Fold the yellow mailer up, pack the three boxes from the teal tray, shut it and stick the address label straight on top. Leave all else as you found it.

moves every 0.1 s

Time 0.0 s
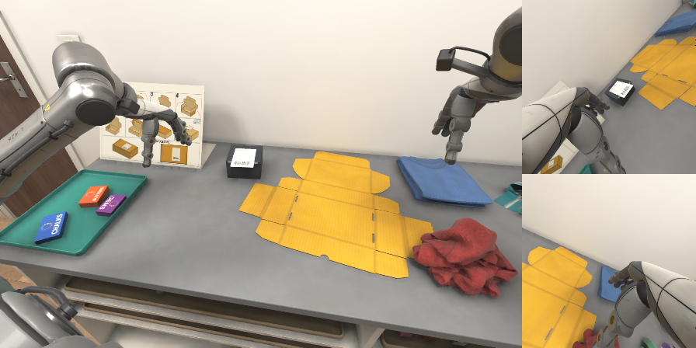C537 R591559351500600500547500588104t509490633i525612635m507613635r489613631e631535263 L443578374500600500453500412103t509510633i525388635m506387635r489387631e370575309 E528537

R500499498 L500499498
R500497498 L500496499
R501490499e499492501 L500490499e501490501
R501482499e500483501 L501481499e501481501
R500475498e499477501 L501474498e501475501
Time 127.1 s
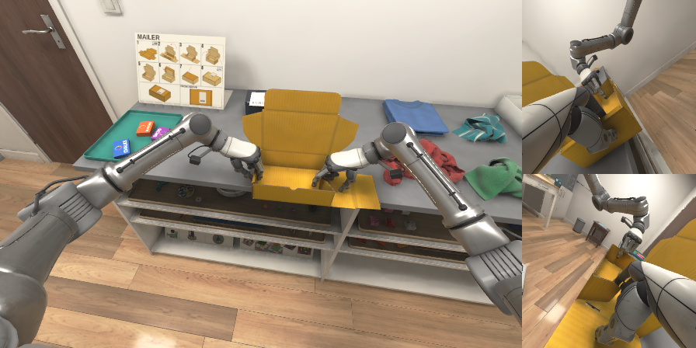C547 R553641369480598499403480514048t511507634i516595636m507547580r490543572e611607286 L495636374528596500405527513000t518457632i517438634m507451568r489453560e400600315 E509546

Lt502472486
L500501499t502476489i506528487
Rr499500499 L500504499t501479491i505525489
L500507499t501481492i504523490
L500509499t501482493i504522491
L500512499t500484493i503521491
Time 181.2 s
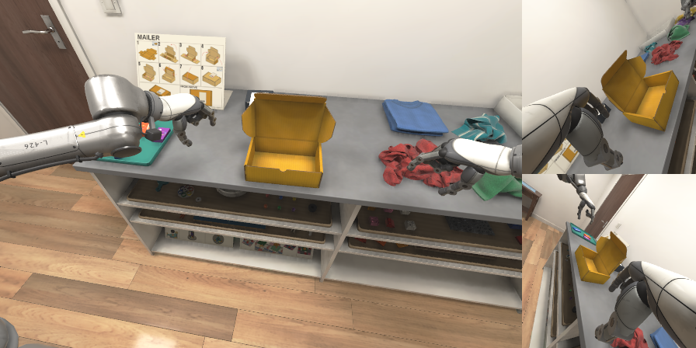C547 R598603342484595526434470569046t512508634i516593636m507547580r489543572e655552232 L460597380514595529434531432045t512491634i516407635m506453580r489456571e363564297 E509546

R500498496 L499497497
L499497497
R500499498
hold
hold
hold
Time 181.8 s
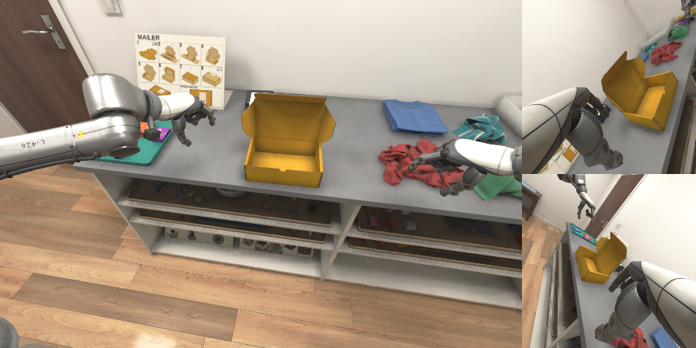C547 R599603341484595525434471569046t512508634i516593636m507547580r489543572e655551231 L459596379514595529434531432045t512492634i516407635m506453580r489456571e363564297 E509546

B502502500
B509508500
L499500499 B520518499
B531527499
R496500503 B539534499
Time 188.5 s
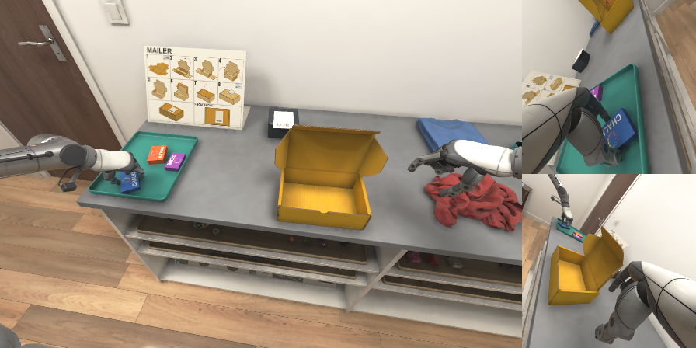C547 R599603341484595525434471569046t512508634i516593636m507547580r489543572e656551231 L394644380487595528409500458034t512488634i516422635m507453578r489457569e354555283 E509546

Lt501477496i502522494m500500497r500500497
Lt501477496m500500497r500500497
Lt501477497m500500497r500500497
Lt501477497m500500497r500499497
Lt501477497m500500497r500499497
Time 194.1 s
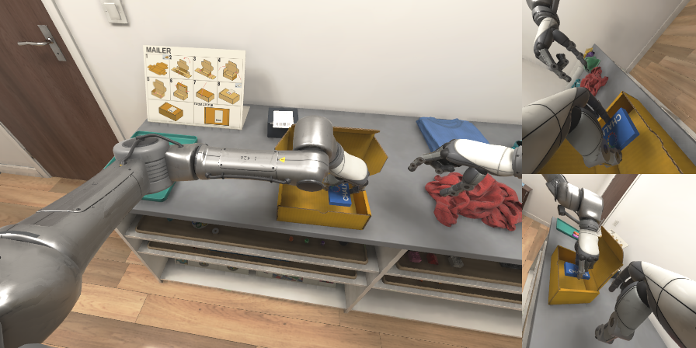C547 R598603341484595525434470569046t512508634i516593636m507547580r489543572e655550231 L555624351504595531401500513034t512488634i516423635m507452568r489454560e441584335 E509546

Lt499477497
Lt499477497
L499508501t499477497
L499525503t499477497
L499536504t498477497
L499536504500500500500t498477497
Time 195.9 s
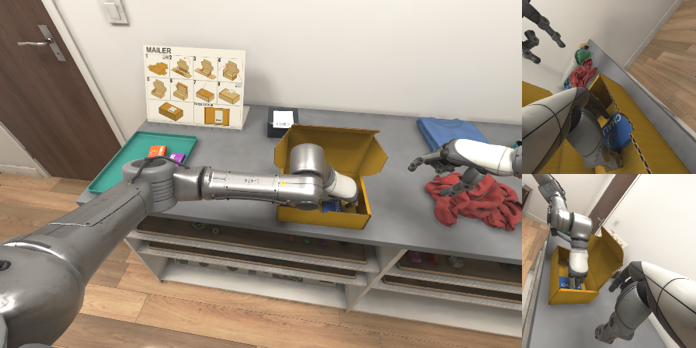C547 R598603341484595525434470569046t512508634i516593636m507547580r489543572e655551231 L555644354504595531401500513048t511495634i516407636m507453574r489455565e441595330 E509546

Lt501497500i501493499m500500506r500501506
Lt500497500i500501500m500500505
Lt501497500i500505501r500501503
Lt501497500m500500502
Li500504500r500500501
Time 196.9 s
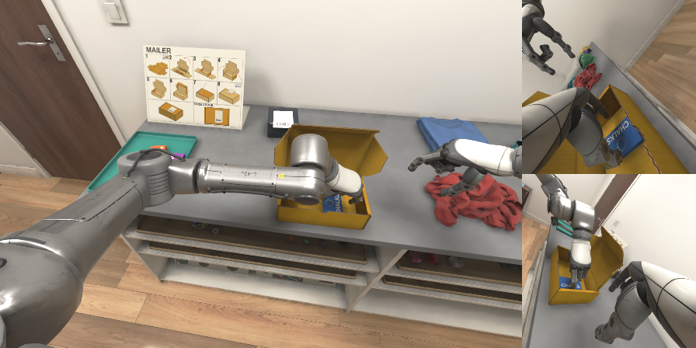C547 R598603341484595525434470569046t512508634i516593636m507547580r489543572e655550231 L554632350504595531401500513042t512489634i516410635m507453580r489456571e440591332 E509546

L482461489i500499500
L470471494
L459481499
L450488502
L447492504t500501500i500499500
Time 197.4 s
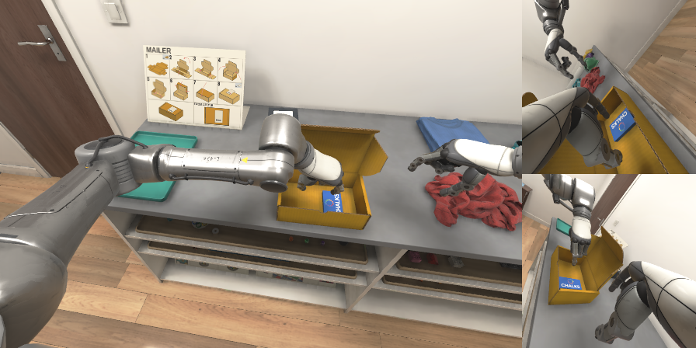C547 R598603341484595525434470569046t512508634i516593636m507547580r489543572e655551231 L535621349505595531401501513042t512489634i516409635m507453580r489456571e424584333 E509546

L446492504
L446493504
L445493504
L445493505t500501500
L445493505
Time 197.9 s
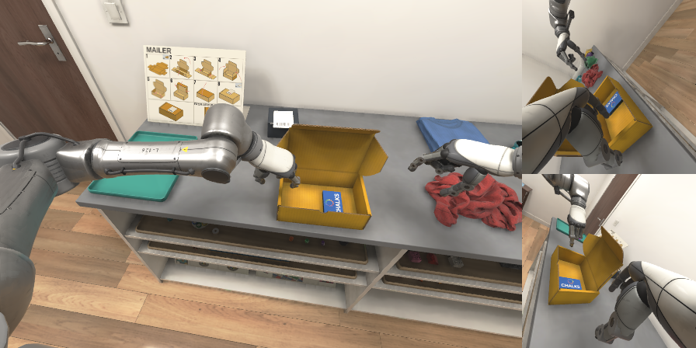C547 R598603341484595526434470569046t512508634i516593636m507547580r489543572e655551231 L508617352505595531401501513043t512490634i516408635m507453580r489456571e398577326 E509546

L446494507i500499500
L448495511499499501500
L450496516499498501500t500501500i500499500
L451498522500497501500i500499500
L452499526500497500500t500501500i500499500e475478481
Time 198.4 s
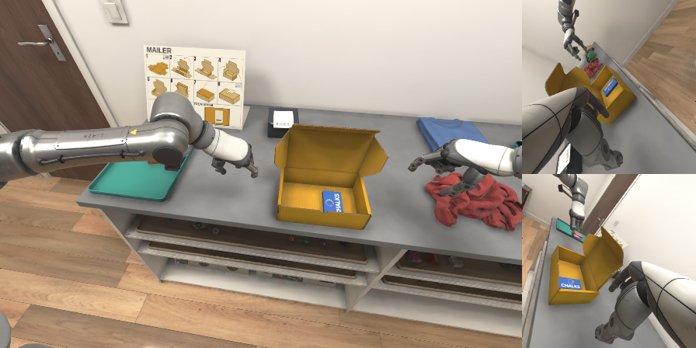C547 R599603341484595526434470569046t512508634i516593636m507547580r489543572e655551231 L482615360503595531401500510045t512491634i516407635m507453580r489456571e378566314 E509546

L454499527500496500500t500501500i500499500
L454499528500496501500t500501500i500499500
L454500528500496501500t500501500
L454500528500497500500t500502500i500499500
L455500527500497500500i500499500
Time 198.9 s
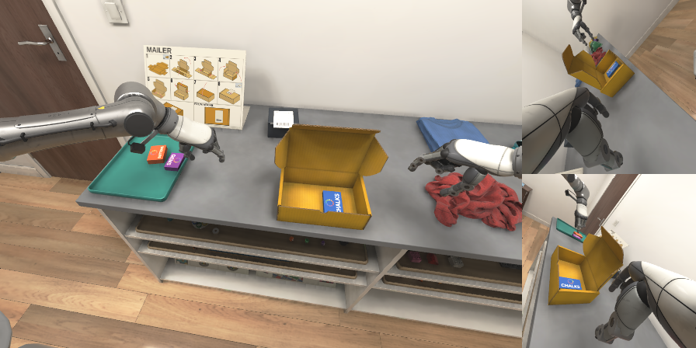C547 R599603341484595525434470569046t512508634i516593636m507547580r489543572e655551231 L461616374502595531400500504046t512492634i516406635m507453580r489456571e368558306 E509546

L455500528500496501500i500499500
L455499528500496501500i500499500
L455500528500496501500t500501500i500499500
L455499528500496500500i500499500
L454500527500496500500t500501500i500499500e502499503
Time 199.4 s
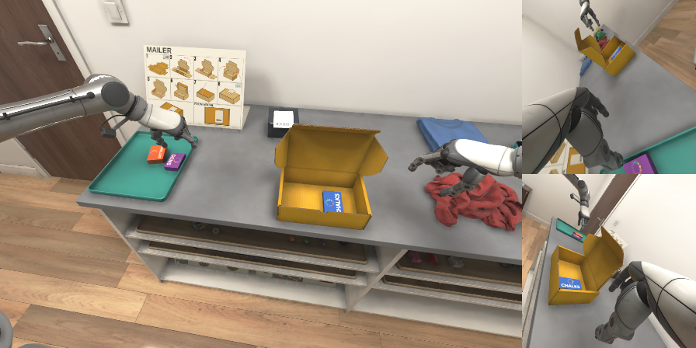C547 R599603341484595525434471569046t512508634i516593636m507547580r489543572e655551231 L435616390500595531400501497049t511494634i516405635m507453580r489456571e366556303 E509546

L455501527500497501500t500501500i500499500
L455503528501497501500t500501500i500499500
L457506528501496501500t500501500i500499500
L457509528500496501500t500501500i500499500
L457511527500496501500t500501500i500499500
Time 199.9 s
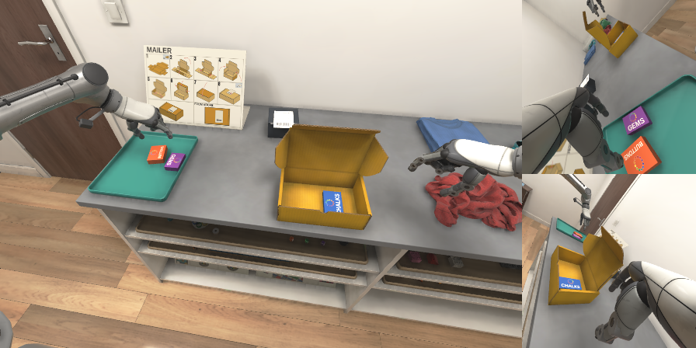C547 R599603341484595526434471569046t512508634i516593636m507547580r489543572e655551231 L412619406498595530400501492050t511495634i516403635m507453580r489456571e369559306 E509546

L463510523
L478506513500498501500
hold
hold
hold
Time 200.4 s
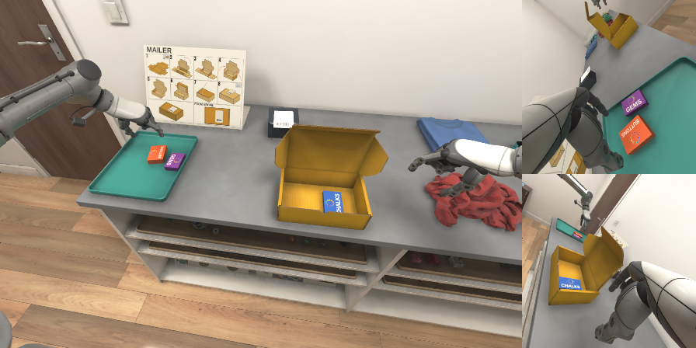C547 R599603341484595525434471569046t512508634i516593636m507547580r489543572e655550230 L404622411497595530401500489051t511495634i516403635m507453580r489456571e373562310 E509546

hold
hold
L501499500
hold
hold
L500516499e505506505
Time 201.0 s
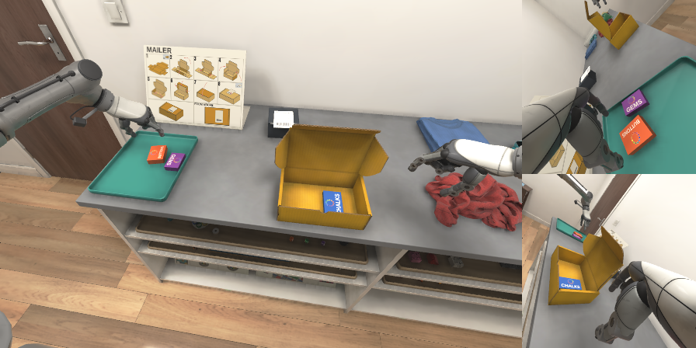C547 R599603341484595525434471569046t512508634i516593636m507547580r489543572e655550230 L405622411497595530401500489051t511495634i516403635m507453580r489456571e373562310 E509546

L500533500t500499500i500501500
L501540500t500496500i500505500m500500499
L502536500t500499500i500502500m499500500
L502529499t500497500i500503500m500501500
L501522499t500499500i500499500m500500501
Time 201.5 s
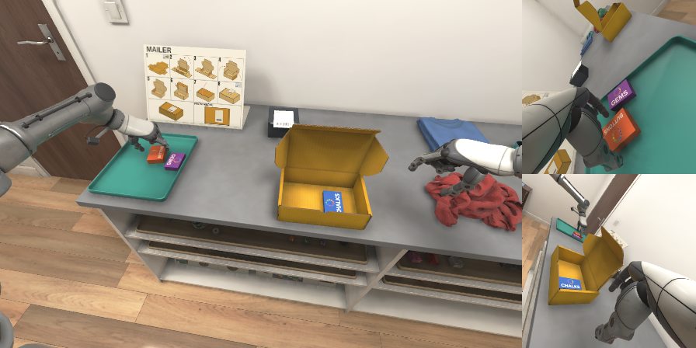C547 R599603341484595525434471569046t512508634i516593636m507547580r489543572e656550230 L405639411497595530401500489047t511493634i516406635m506453580r489456571e377571312 E509546

L500512498i500499500
Li500499500
L500499499
Lt500499500i500502500m500500499
L501499499t501496500i500505500
Li500505500
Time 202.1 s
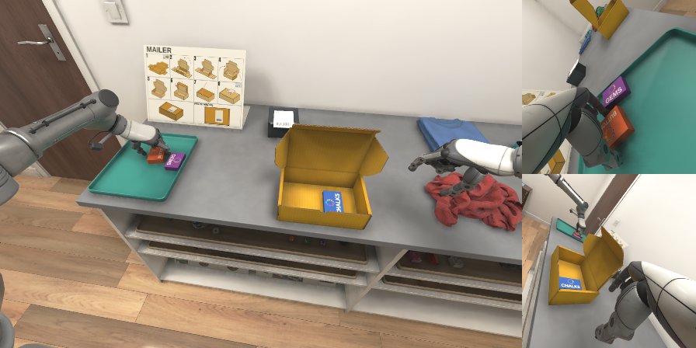C547 R599603341484595525434471569046t512508634i516593636m507547580r489543572e655550230 L405642411497595530401500489046t512492634i516406635m507453580r489456571e378573312 E509546

Li500505500
Lt501497500i500505500
Lt500497500i500505500
Li500505500
Lt500497500i500505500
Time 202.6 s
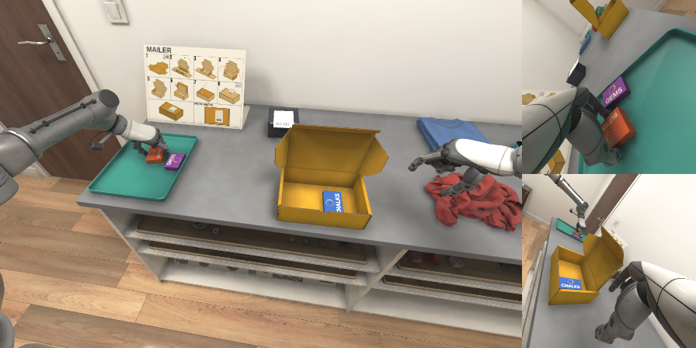C547 R599603341484595525434471569046t512508634i516593636m507547580r489543572e655550230 L405642411497595530401500489036t513486634i516415635m507453580r489456571e378573312 E509546

Li500505500
Lt499502500i500501500
Lt500494500i501508499m500500499r500500499
Lt501485498i502515497m500500496r500500497
Lt501478497i502521496
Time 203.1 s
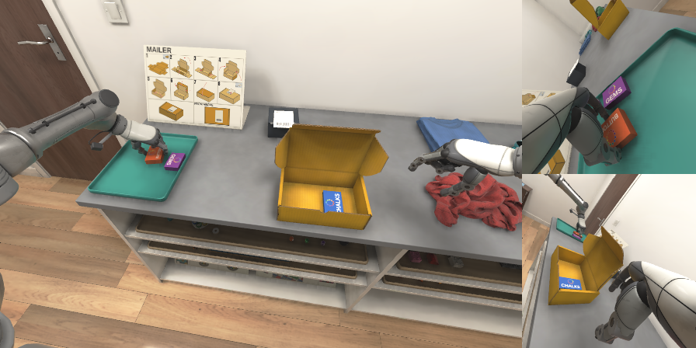C547 R599603341484595525434471569046t512508634i516593636m507547580r489543572e655550230 L405642411497595530401500489033t513485634i517419635m507453577r489456569e378573312 E509546

Lt501479497m500500497r500500497
Lt501478496i502522495m500500497r500500497
Lt501478496m500500497r500500497
Lt501478496m500500497r500499497
Lt501478496m500500497r500499497
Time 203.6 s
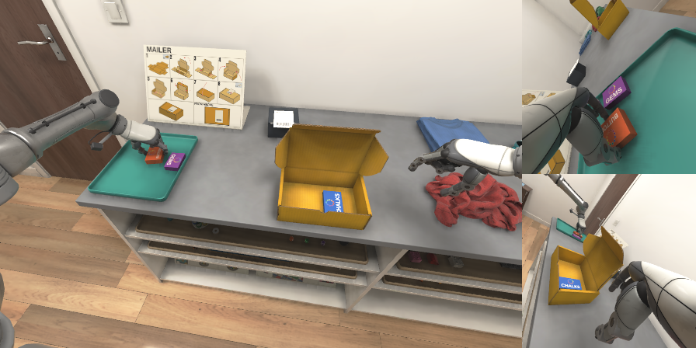C547 R599603341484595525434471569046t512508634i516593636m507547580r489543572e655550230 L405642411497595530401500489032t513485634i516419635m507453573r489456565e378573312 E509546

Lt501478496m500500497r500499497
Lt501478496m500500497r500499497
L500498498t501478496m500499497
Lt501478496r500499498
Lt501478496r500499499
Lt501478497
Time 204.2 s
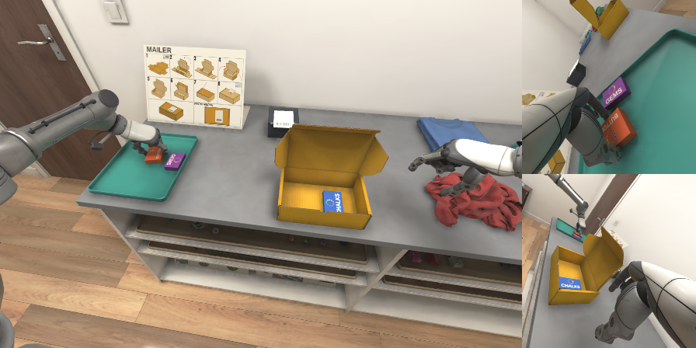C547 R599603341484595525434471569046t512508634i516593636m507547580r489543572e655550230 L405642411497595530401500489033t513485634i516419635m507452568r489454560e377573312 E509546

L500499499t501478497
L501489499t501478496
L503471499t501478496e496484500
L507459496t501478496e491476496
L515457490501501500500t501478496
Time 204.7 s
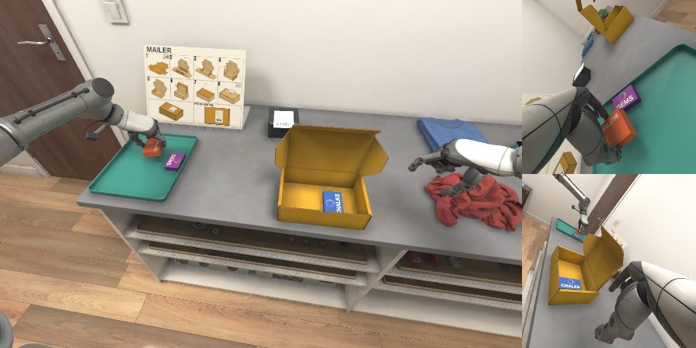C547 R599603341484595525434471569046t512508634i516593636m507547580r489543572e656550230 L407631410496595531401500489033t513485634i516419635m507452568r489454560e375567311 E509546

L524463483500502500500t501478496
L531467478500503500500t501478496
L536472474500503499500t501478496
L539477472500503499500t501478496
L541484471499503499500t501478496
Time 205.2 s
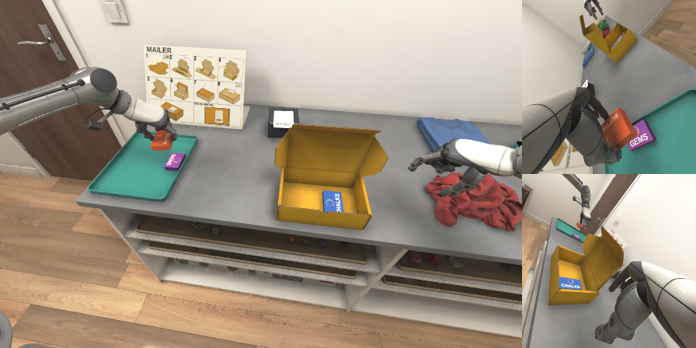C547 R599603341484595525434471569046t512508634i516593636m507547580r489543572e655550231 L425616398497595532400499494033t513485634i516419635m507452568r489454560e368557304 E509546

L542490470499504499500t501478496e497491497
L544495469500504499500t501478496
L544497469500504499500t501478496
L544498468499504499500t501478496
L544499468500504500500t501478496
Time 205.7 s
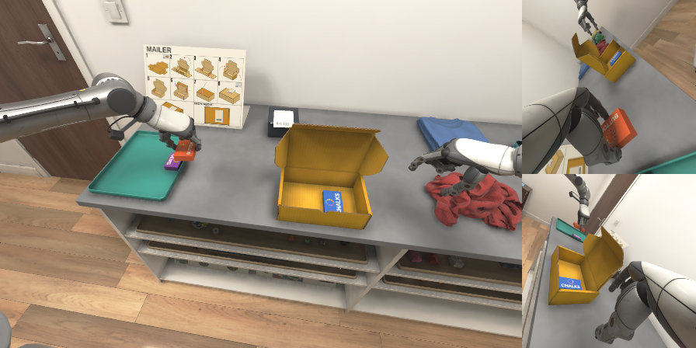C547 R599602341484595525434471569046t512508634i516593636m507547580r489543572e655550231 L448614382500595531400500500033t513485634i516419635m507452568r489454560e366554303 E509546

L545499468500504500500t501478496
L544499469500504499500t501478496
L544498469500504499500t501478496
L544499468500504499500t501478496
L544499468500503499500t501478496
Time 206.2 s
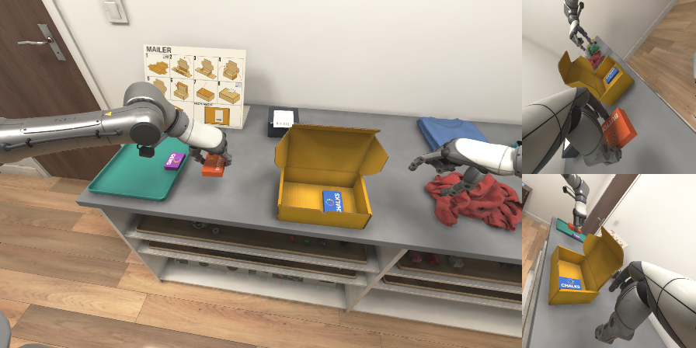C547 R599602341484595525434471569046t512508634i516593636m507547580r489543572e655550231 L471614366502595531400500507033t513485634i516419635m507452568r489454560e370558308 E509546

L544499468500503499500t501478496e518513517
L545499470500504499500t501478496e522513520
L545500472500504500500t501478496
L546501477t501478496
L547502484500502499500t501478496
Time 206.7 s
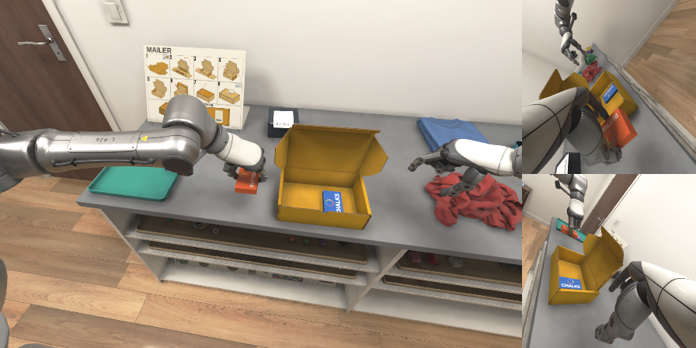C547 R598603341484595525434471569046t512508634i516593636m507547580r489543572e655551231 L495615353503595531401499511033t513485634i516419635m507452568r489454560e382567318 E509546

L550505491t501478496
L551507496t501478496
L552507500t501478496
L552507501t501478496
L549510503t501478496
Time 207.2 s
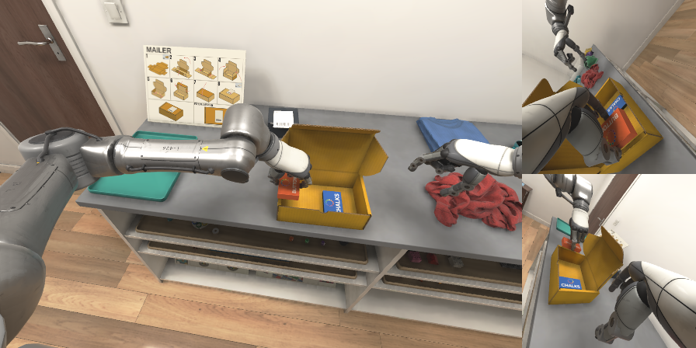C547 R598603341484595525434471569046t512508634i516593636m507547580r489543572e655550231 L522619352504595530401500513033t513485634i516419635m507452568r489454560e406577330 E509546

L545514507t501478496
L532513507t501478496
L514506504t501478496
L501501501t501478496
L498499499t501478496
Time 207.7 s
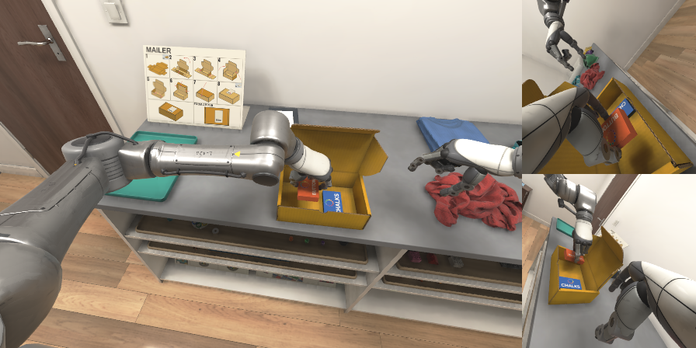C547 R598603341484595525434471569046t512508634i516593636m507547580r489543572e655550231 L533623354504595531401500513033t513485634i516419635m507452568r489454560e420582333 E509546

Lt501478496
L500508501t501478496
L500525504t501478496
L499536505t501478496
L499537504t501478496
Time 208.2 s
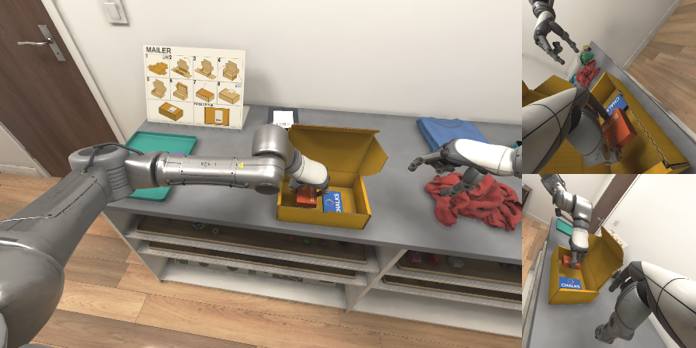C547 R598603341484595525434470569046t512508634i516593636m507547580r489543572e655550231 L533632355504595531401500513033t513485634i516419635m507452568r489454560e420587331 E509546

L499530503t501478496
L499522501t501478496
L499514500500500500500t500489499i501511498
Lt500499500i500501500
L499500499t500501500i500499500
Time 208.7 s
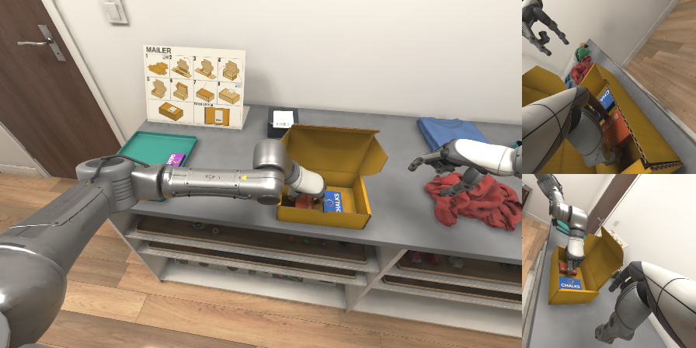C547 R598603341484595525434470569046t512508634i516593636m507547580r489543572e655550231 L534643357504595530401500513035t513486634i516418635m507452568r489454560e421593329 E509546

hold
Lt500501500i500499500
hold
Lt499504500i500495500m500500501
Lt499504500i500492500m500501506r500502505
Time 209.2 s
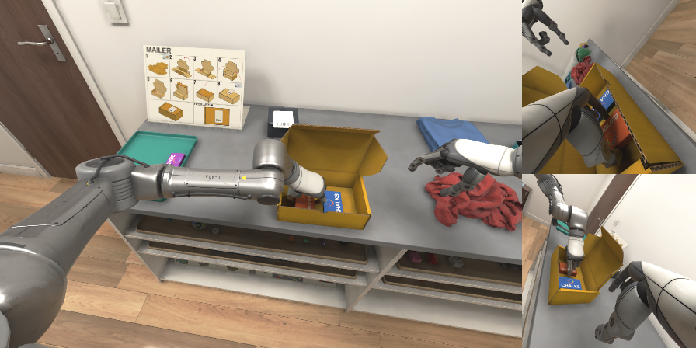C547 R598603341484595525434470569046t512508634i516593636m507547580r489543572e655550231 L534643356504595531401500513039t512489634i516414635m507452569r489454561e421593329 E509546

Lm500502508r500501506
Lt500499500i500497500m500501508r500501506
Lm500500506r500501506
hold
Lr500501503
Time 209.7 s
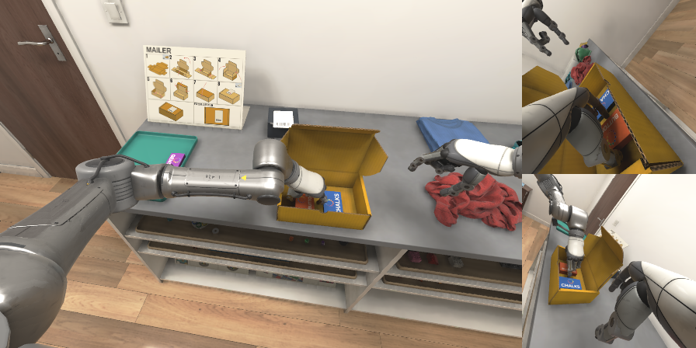C547 R598603341484595525434470569046t512508634i516593636m507547580r489543572e655550231 L534643357504595531401500513041t512489634i516409635m507453579r489456570e421593329 E509546

Lm500500501
Lr500500501
hold
hold
L498500499
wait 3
L498477493
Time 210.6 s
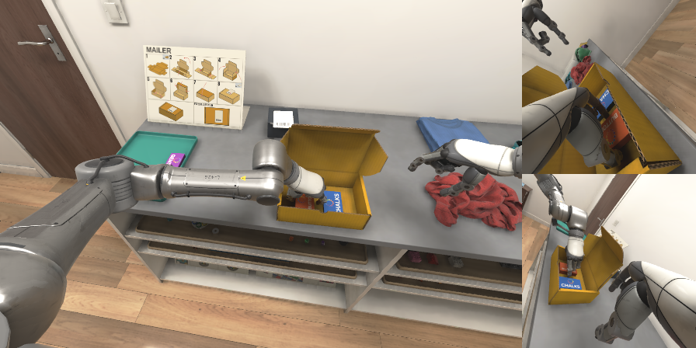C547 R598603341484595525434470569046t512508634i516593636m507547580r489543572e655550231 L533642356504595530401500512041t512489634i516409635m507453580r489456571e421593329 E509546

L496457486t500501500i500499500
L491451485
L484460489t500503500i500497500
L475470496i500497500
L465480501
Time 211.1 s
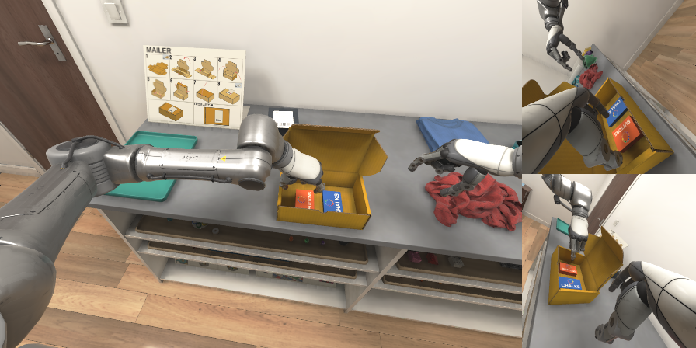C547 R598603341484595525434470569046t512508634i516593636m507547580r489543572e655550231 L525622352504595531401500513045t512491634i516406635m507453580r489456571e413582331 E509546

L459486504t499504500i500496500
L456490505t500503500i500498500
L456491506t499505500i500495500
L456491506t500502500i500498500
L457491507500498501500t499505500i500495500
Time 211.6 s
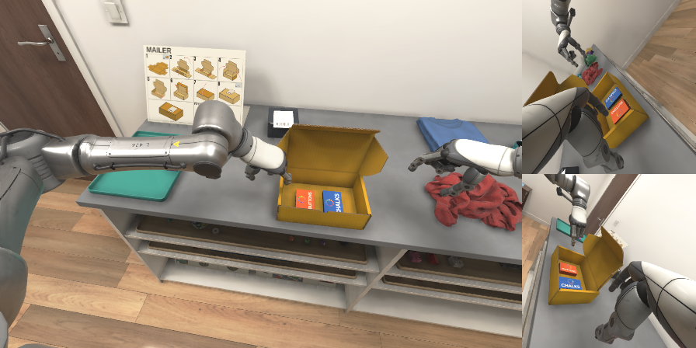C547 R598603341484595526434470569046t512508634i516593636m507547580r489543572e655550231 L503617355504595531401500512052t511496634i516402635m507453580r489456571e393574324 E509546

L458492509500496500500t500502500i500498500
L461495511499492500500t499504500i500496500e472485483
L464496514499488500500i500498500
L467498516500484501500i500498500
L469500518500481501500t500501500i500499500
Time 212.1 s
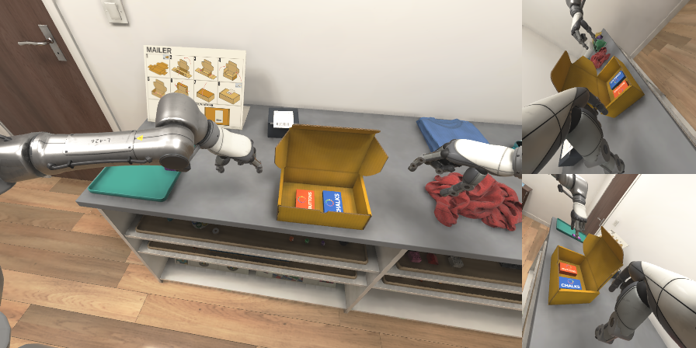C547 R599603341484595525434470569046t512508634i516593636m507547580r489543572e655551231 L484615362498595531400500492059t510501634i516397635m507453580r489456571e379568315 E509546

L470500518500480500500t500501500
L470500519501480500500t500501500i500499500
L469500518501480501500
L469500518500480501500t500501500i500499500
L470499519500480500500
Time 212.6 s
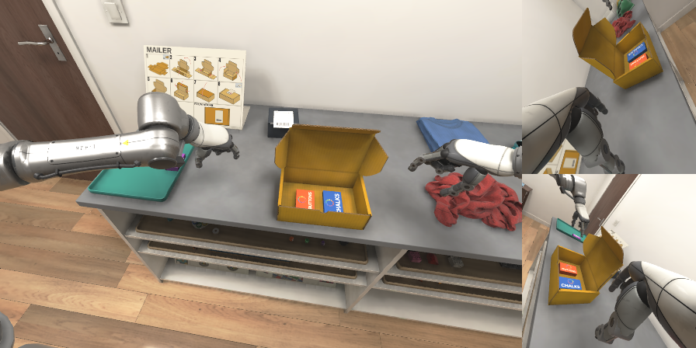C547 R599603341484595525434470569046t512508634i516593636m507547580r489543572e655551231 L468616372487595527410500457061t510502634i516395635m507453580r489456571e374569309 E509546

L470500519501480500500t500501500
L470500519501480500500
L470500518501480501500t500501500i500499500
L470499519501480501500
L470500519500480501500
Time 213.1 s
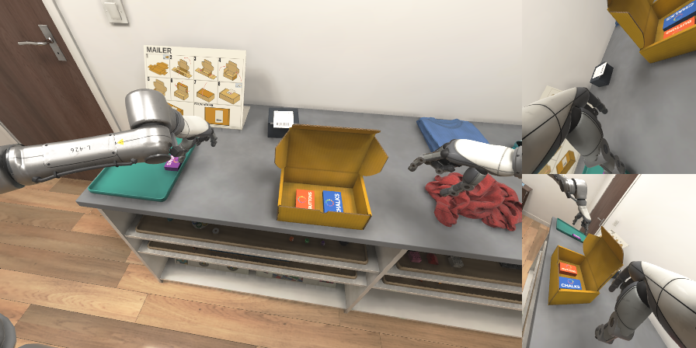C547 R599603341484595525434471569046t512508634i516593636m507547580r489543572e655551231 L452616383478595521431500427063t510504634i516394635m507453580r489456571e371570306 E509546

L470500519500481500500
L470500519501481500500t500501500i500499500
L470501519501480501500
L470503519500480501500e505502505
L470506520500480501500e506503506
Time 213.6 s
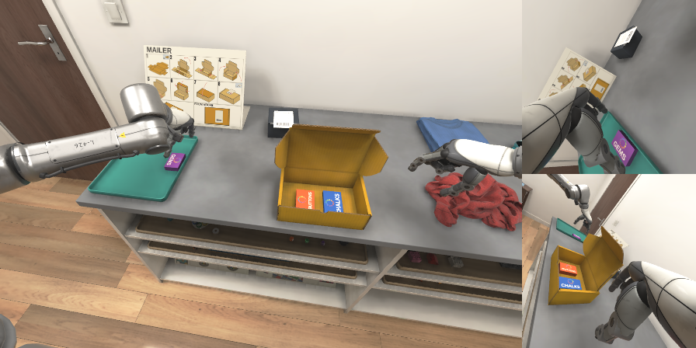C547 R599603341484595525434471569046t512508634i516593636m507547580r489543572e655551231 L436617393472595511461500408065t510505634i516393635m507453580r489456571e372572307 E509546

L469508520501480501500t500501500
L470510520501480501500
L472510519501482500500
L482506512501488500500
hold
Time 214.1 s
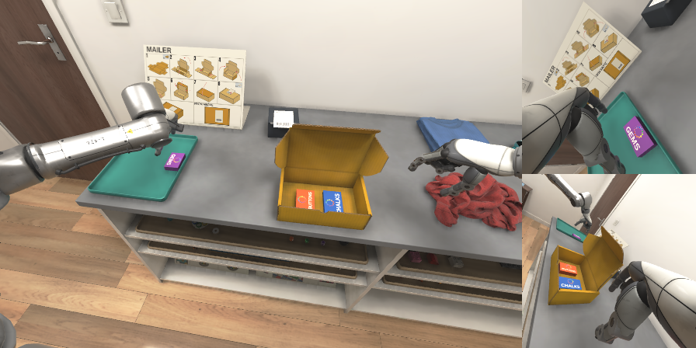C547 R599603341484595525434471569046t512508634i516593636m507547580r489543572e655550230 L424621401470595503489500401066t509506634i516393635m507453580r489456571e375575309 E509546

hold
hold
hold
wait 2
L500499500
hold
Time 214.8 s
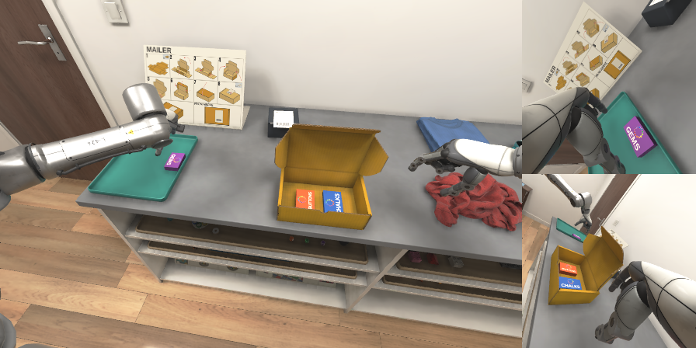C547 R599603341484595525434471569046t512508634i516593636m507547580r489543572e655550231 L424621402470595504489500401066t509506634i516393635m507453580r489456571e375575309 E509546

hold
hold
L501517499t500499500
L502534500i500501500
L502541501t500497501i500503501
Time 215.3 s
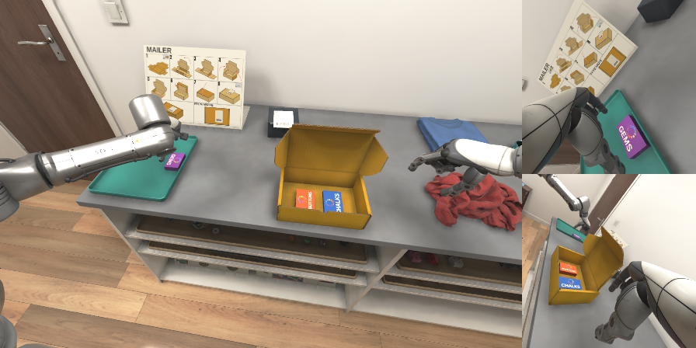C547 R599603341484595525434471569046t512508634i516593636m507547580r489543572e655550231 L425630402470595504489500401065t510505634i516394635m507453580r489456571e376579309 E509546

L502537501t500492501i501509501m500500498r500500498e508518500
L501531499t500498500i500502500m500499500r500501500
L500523498t499496500i500503500r500500499
L500513498t500504499i500496499m500500501r500500501
Lt499500500i500501500
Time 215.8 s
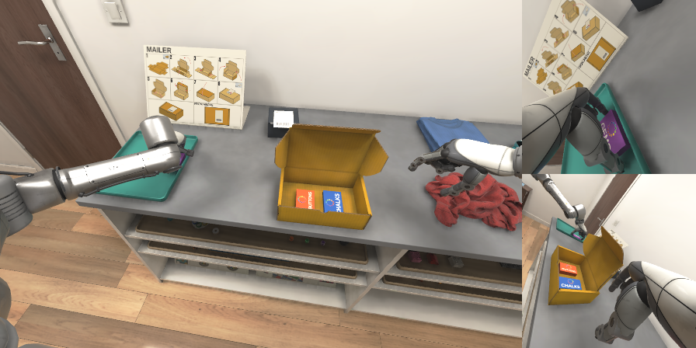C547 R599603341484595525434471569046t512508634i516593636m507547580r489543572e655550231 L425643402469595504489500401059t510501634i516398636m507453580r489457571e379586308 E509546

Lt500502499i500497499
Li500501500
Lt501497500i500504500
Lt501495500
Lt501495500i500504500
Lt501496500i500504500
Lt501495500i500504500
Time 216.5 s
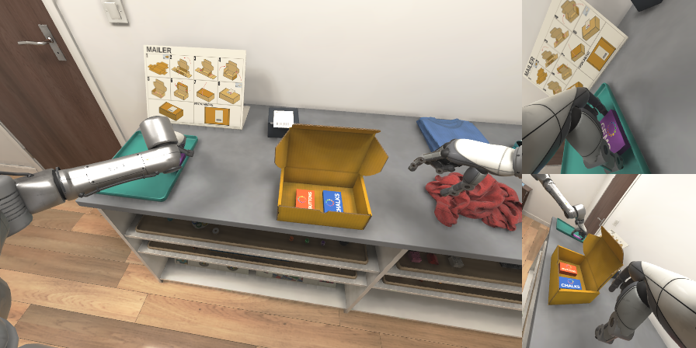C547 R599603341484595525434471569046t512508634i516593636m507547580r489543572e655550231 L425643402470595504489500401051t511496634i516404636m507453580r489457571e379586308 E509546

Lt501495500i500504500
Lt501495500i500504500
Lt500496500
Lt500488500i500512500m500500497r500500498
Lt501480499i501520499r500500497
Lt501478499i502522499m500500496r500500497
Lt501477498i502523498m500500497r500500497
Lt501477498m500500497r500500497
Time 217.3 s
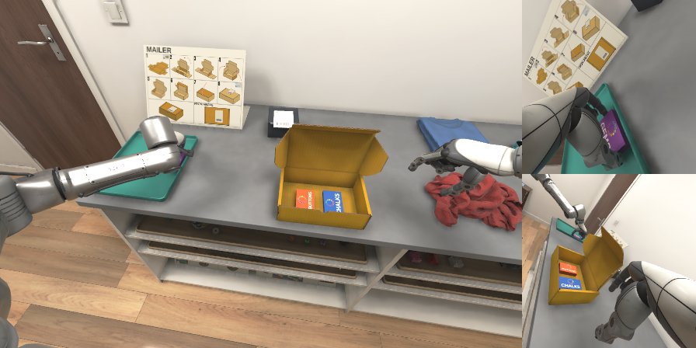C547 R599603341484595525434471569046t512508634i516593636m507547580r489543572e655550231 L425643402470595504489500401046t512492634i517407636m507453576r489457568e379586308 E509546

Lt501477498m500500497r500500497
Lt501477498m500500497r500499497
Lt501477498m500500497r500499497
L499496499t501477498m500500497r500499497
L500480499t501477498m500500497r500499497
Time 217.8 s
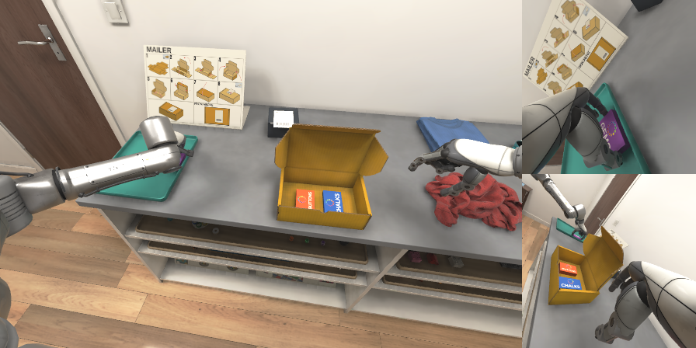C547 R599603341484595525434471569046t512508634i516593636m507547580r489543572e655550231 L425642402470595504489500401045t512492634i517407636m507453571r489455563e379586308 E509546

L502463498500502500500t501477498m500499497
L508456494500506500500t501477498r500499499
L514459489500510500500t501477498m500499499r500499499
L522464483499514500500t501477498
L527469479499518500500t501477498e493480500
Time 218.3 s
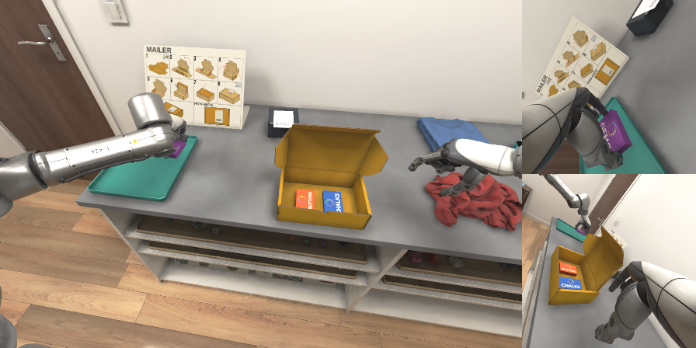C547 R599603341484595525434471569046t512508634i516593636m507547580r489543572e655550231 L431623398470595508476501403046t512492634i517407636m507452568r489454560e375576308 E509546

L529475477499520500500t501477498e493481499
L530481477500520500500t501477498
L530488477500520500500t501477498
L530494478499520499500t501477498
L529498478499520499500t501477498
